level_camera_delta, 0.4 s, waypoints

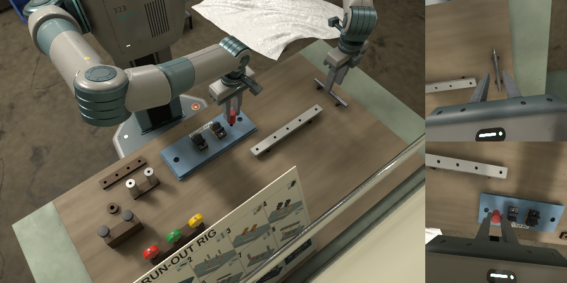R 28 882 607, 0 100 0, -81 0 -59, 26. L 367 898 729, 0 100 0, 81 0 58, 38. Base. Camera 977, -3 87 50, 100 4 0

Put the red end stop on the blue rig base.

R500505500500500500491 L500500500
